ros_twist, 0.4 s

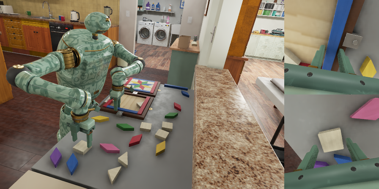R 492 -510 45, -1 0 -100, 100 3 -1, 69. L 443 -153 31, 0 0 -100, 19 -98 0, 33. Base. Camera 962 -982 592, -36 83 -43, 90 43 8

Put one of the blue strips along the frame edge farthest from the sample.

right_twist: {linear: {x: 0.000, y: 0.000, z: -0.043}, angular: {x: 0.00, y: 0.00, z: 0.00}}
right_gripper: {position: 0.069}
left_twist: {linear: {x: -0.001, y: -0.002, z: 0.020}, angular: {x: 0.00, y: 0.00, z: 0.00}}
left_gripper: {position: 0.038}
cmd_vel: {linear: {x: 0.000, y: 0.000}, angular: {z: 0.000}}
